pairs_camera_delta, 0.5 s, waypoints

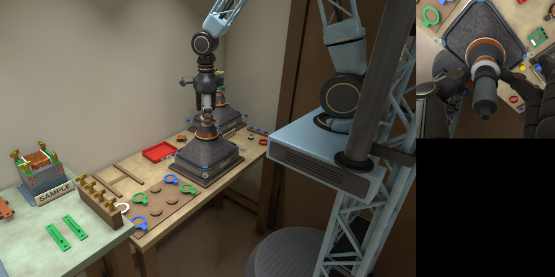R -5 -95 1049, 2 88 48, -5 -48 88, 44, tips 0 -35 176, 30 95 176, 0 32 178, -30 94 176. Camera 646, -1 -88 -48

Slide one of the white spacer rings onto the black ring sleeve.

position x=+0 y=-1 z=+0 grip=+4 thumb thumb_x=+0 thumb_y=-2 thumb_z=+0 index index_x=+0 index_y=+0 index_z=-1 middle middle_x=+0 middle_y=+2 middle_z=+0 ring ring_x=+0 ring_y=+0 ring_z=+0
